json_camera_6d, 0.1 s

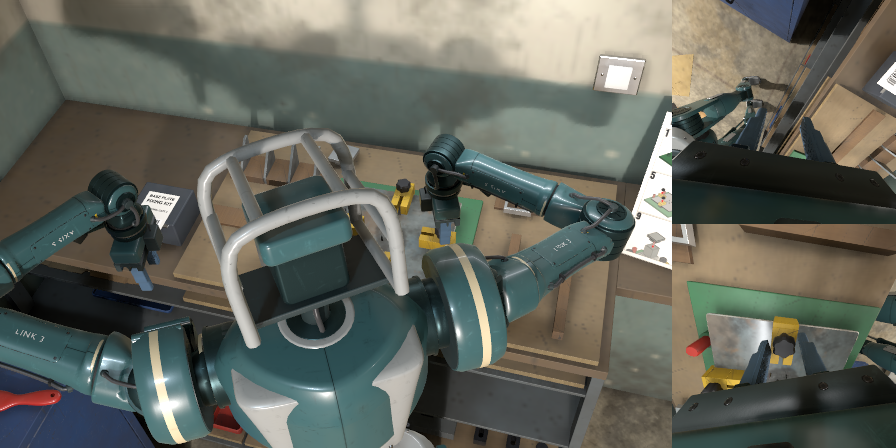R 215 11 1521, 10 65 76, 6 75 -65, 39. L -337 86 1367, 9 65 75, 5 -76 65, 48. Base. Camera 1280, -9 -65 -76
{"right": {"position": [0.215, 0.011, 1.521], "rotation": [0.994, -0.106, -0.037, 0.056, 0.754, -0.654], "gripper": 0.039}, "left": {"position": [-0.337, 0.086, 1.367], "rotation": [-0.994, 0.021, 0.106, 0.053, -0.760, 0.648], "gripper": 0.048}, "base": [0.000, 0.000, 0.000]}

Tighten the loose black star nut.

{"right": {"position": [0.215, 0.011, 1.521], "rotation": [0.855, -0.443, 0.268, 0.509, 0.622, -0.595], "gripper": 0.044}, "left": {"position": [-0.337, 0.086, 1.367], "rotation": [-0.994, 0.021, 0.106, 0.053, -0.760, 0.648], "gripper": 0.048}, "base": [0.000, 0.000, 0.000]}
